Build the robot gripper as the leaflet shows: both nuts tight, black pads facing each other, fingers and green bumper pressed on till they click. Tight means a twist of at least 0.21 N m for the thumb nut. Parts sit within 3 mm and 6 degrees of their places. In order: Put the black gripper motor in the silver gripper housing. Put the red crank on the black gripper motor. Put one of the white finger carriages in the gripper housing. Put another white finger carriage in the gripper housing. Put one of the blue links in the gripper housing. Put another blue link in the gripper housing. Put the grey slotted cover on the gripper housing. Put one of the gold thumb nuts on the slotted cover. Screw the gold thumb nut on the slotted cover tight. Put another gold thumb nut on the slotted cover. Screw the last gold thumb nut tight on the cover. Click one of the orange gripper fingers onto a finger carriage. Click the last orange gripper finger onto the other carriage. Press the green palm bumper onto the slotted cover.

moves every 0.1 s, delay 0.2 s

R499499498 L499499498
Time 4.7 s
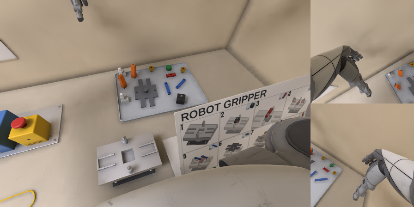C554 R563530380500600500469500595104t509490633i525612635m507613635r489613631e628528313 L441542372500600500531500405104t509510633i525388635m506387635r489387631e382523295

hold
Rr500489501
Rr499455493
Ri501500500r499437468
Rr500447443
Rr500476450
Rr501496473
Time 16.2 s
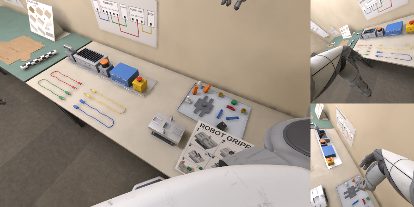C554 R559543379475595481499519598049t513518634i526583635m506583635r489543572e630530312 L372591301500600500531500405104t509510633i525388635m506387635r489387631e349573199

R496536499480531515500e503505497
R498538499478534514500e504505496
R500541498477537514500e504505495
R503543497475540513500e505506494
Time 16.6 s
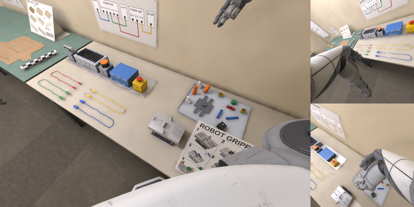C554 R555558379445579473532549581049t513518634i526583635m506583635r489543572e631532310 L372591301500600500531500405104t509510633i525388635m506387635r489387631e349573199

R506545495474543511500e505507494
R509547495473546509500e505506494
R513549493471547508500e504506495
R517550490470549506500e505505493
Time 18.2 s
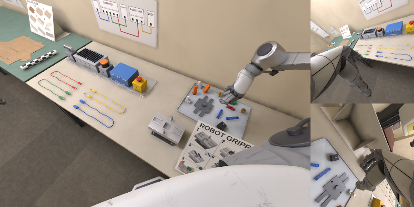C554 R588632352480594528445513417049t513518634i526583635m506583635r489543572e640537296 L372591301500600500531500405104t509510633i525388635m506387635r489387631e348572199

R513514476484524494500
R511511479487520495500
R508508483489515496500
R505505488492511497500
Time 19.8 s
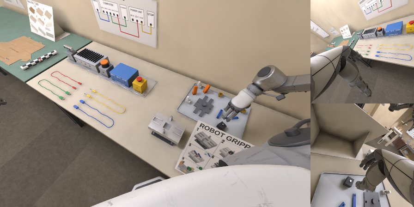C554 R596653338500600500414500450049t513518634i526583635m506583635r489543572e640545297 L372591301500600500531500405104t509510633i525388635m506387635r489387631e348573200

R499529499
R500519498
R500510498
R500504499
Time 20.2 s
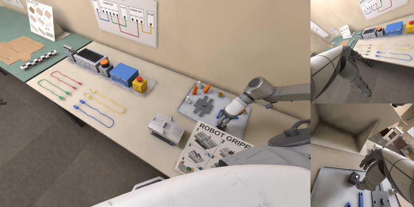C554 R596666338500600500414500450049t513518634i526583635m506583635r489543572e639555299 L372591301500600500531500405104t509510633i525388635m506387635r489387631e348573199

hold
hold
hold
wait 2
R499500500
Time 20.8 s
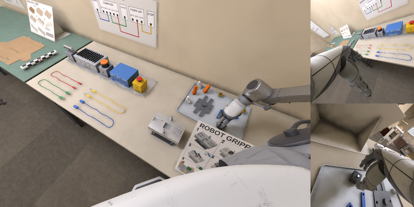C554 R596667338500600500414500450049t513518634i526583635m506583635r489543572e639556300 L372591301500600500531500405104t509510633i525388635m506387635r489387631e348573199

R499500501
hold
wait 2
R500507500
R501514501
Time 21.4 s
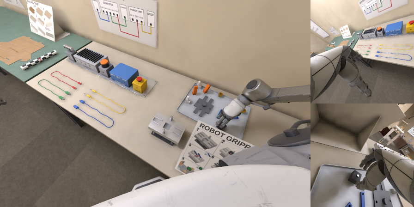C554 R596668338500600500414500450049t513518634i526583635m506583635r489543572e639557300 L372591301500600500531500405104t509510633i525388635m506387635r489387631e348573199

R501516500
R500512500t500502500i500499500m500499500
R500507499t501505500i500495500m500495500
R500503499t501508500i500492500m500492500
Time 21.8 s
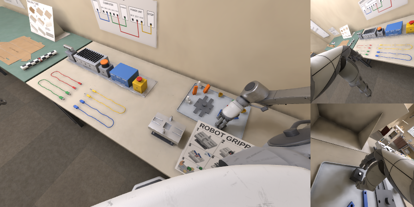C554 R596673339500600500414500450049t513518634i526583635m506583635r489543572e638562301 L372591301500600500531500405104t509510633i525388635m506387635r489387631e348573199

Rt502510500i500490500m500490500
Rt500504500i500498500m500499500r500500499
Rt501514497i499494499m500495498r500500497
Rt503529490i498487496m500488495
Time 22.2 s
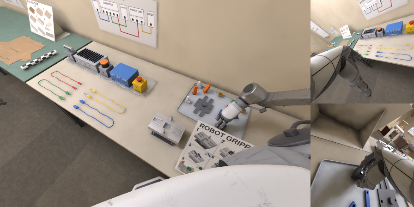C554 R596675339500600500414500450033t515526634i526575636m506575635r489543572e638563301 L372591301500600500531500405104t509510633i525388635m506387635r489387631e348573199

Rt504537485i498481494m500482493r500500497
Rt503535486r500500497
Rt504537485i498478493m499479492r500500497
Rt504537485r500500497
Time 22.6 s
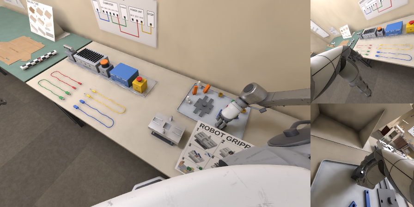C554 R596675339500600500414500450030t515529633i526575635m507575635r489543568e637563301 L372591301500600500531500405104t509510633i525388635m506387635r489387631e348573199

Rt504537484r500501497
Rt504537485i497480494m499480493r500501497
R499498499t503534487i497482495m499482494r500501497
R499490499t503532488m499483494
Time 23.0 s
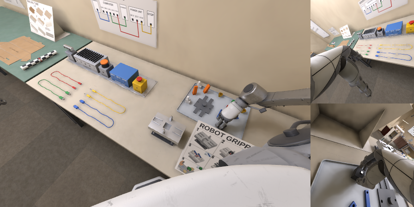C554 R596675339500600500414500450030t515529634i526574635m507575635r489544564e638563301 L372591301500600500531500405104t509510633i525388635m506387635r489387631e348573199

R497480499500499500500t503530489i498484495m498484494r500501498
R487466498500494500500t502528490m499485494
R475455497499488500500t502527491i498485496m499486495r500502499
R463449495499480500500t502526491i498486496
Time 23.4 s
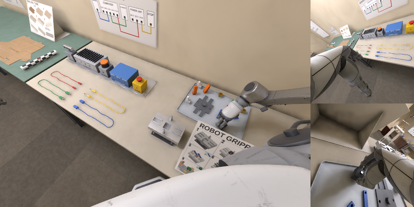C554 R595669339500600500414500448030t515528634i526575635m507575635r489545561e638557301 L372591301500600500531500405104t509510633i525388635m506387635r489387631e348573199

R454448495499472500500t502527491
R450449495499465500500t502527491
R449450495499461500500t502529490i498484496m499485494
R450454495499458500500t503531489m499484494
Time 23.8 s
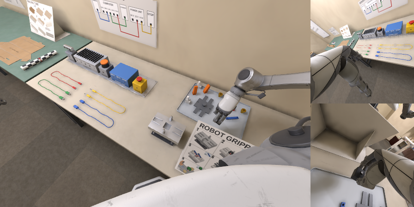C554 R579649337500600500436500424030t515528634i526574635m507575635r489547560e635550307 L372591301500600500531500405104t509510633i525388635m506387635r489387631e348573200

R450459495499455500500t503531489i498484495e465510546
R450469495499454500500t503531489e456512551
R449478495499454500500t502530489e448516552
R448488494499454499500t502530489m500485494
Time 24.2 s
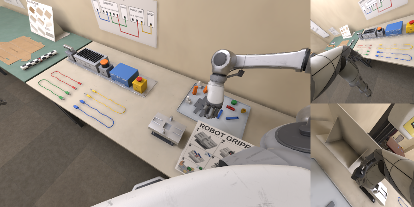C554 R558631335499600501492500400030t515528634i525574635m506574635r489547560e622553324 L372591301500600500531500405104t509510633i525388635m506387635r489387631e348573199

R447494494500455499500t502531489
R445501494500456500500t502532488i499483495m500484494e423503546
R444505494500459500500t502532488e417485542
R451513494500468500500t502532488e423485531
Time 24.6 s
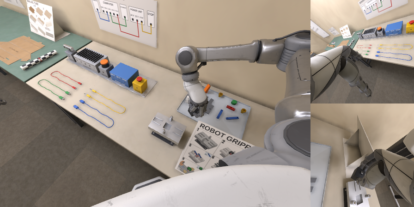C554 R537627333500600500555500416030t515528634i525574635m506574635r489547560e595558344 L372591301500600500531500405104t509510633i525388635m506387635r489387631e349573199

R462523495500477500500t502531489e440502518
R476535496500486500500t502531489i497484496
R487544498500493501500t502531489m499485494
R495546499t502530489
